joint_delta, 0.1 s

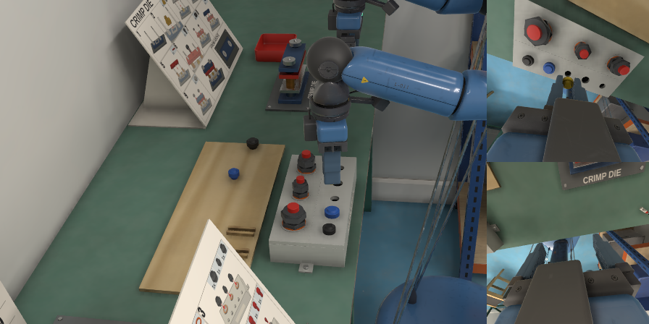R joints -14 -16 130 0 -114 14, 314 -159 131, 0 0 -100, 0 -100 0, 94. L joints 4 -18 127 0 -108 7, 313 234 102, 0 1 -100, 19 -98 -1, 21. Torso joints 810. Base. Camera 181 1307 857, 22 -80 -55, -97 -21 -8

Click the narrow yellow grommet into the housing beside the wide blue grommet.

R500501498500500500500 L498485471501541503479 B500500500
